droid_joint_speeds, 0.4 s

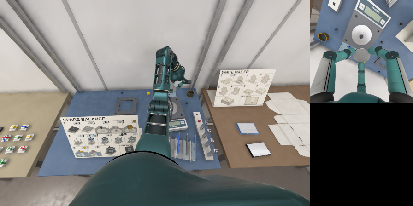R joints 24 54 67 -40 -105 -120, 561 -290 287, 0 0 -100, 17 99 0, 40, tips 0 -27 152, 25 14 152, -25 14 152. Torso joints 804. Base. Camera 100 -22 839, 56 -18 -81, -30 -95 0

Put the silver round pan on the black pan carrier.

[0.00, 0.01, 0.00, 0.00, -0.01, -0.01, 0.83, 0.000, 0.000, 0.000, 0.000, 0.000, 0.000, 0.000, 0.000, 0.000, -0.062, 0.000, 0.000, 0.000]
